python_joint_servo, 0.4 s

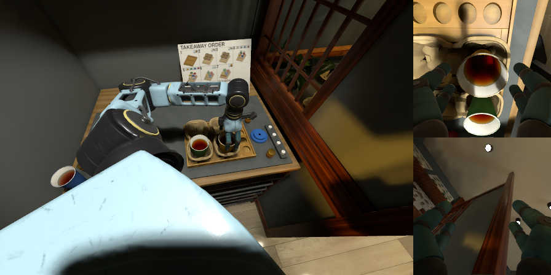R joints 7 -9 17 131 140 -52 -45, 369 -227 1410, 10 33 94, 4 -94 33, 85, tips 18 -50 131, 19 50 131, -19 50 131, -19 -50 131. L joints 33 65 -41 122 69 -96 108, 390 275 976, 0 0 -100, -49 -87 0, 87, tips 19 52 131, 19 -52 131, -19 -51 131, -19 51 132. Torso joints 788. Base. Head 51 55. Camera 98 57 1477, 36 44 -82, 78 -63 0
right.servo_j([0.127, -0.152, 0.297, 2.287, 2.443, -0.910, -0.792])
right.gripper.move(0.085)
right.move_thumb(0.018, -0.050, 0.131)
right.move_index(0.019, 0.050, 0.131)
right.move_middle(-0.019, 0.050, 0.131)
right.move_ring(-0.019, -0.050, 0.131)
left.servo_j([0.567, 1.128, -0.722, 2.136, 1.197, -1.678, 1.878])
left.gripper.move(0.087)
left.move_thumb(0.019, 0.052, 0.131)
left.move_index(0.019, -0.052, 0.131)
left.move_middle(-0.019, -0.051, 0.131)
left.move_ring(-0.019, 0.051, 0.132)
torso.move(0.788)
base.move(0.000, 0.000, 0.000)
head.move(0.891, 0.961)

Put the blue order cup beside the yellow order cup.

right.move_index(0.019, 0.051, 0.131)
left.servo_j([0.613, 1.129, -0.689, 2.154, 1.253, -1.744, 1.889])
left.gripper.move(0.088)
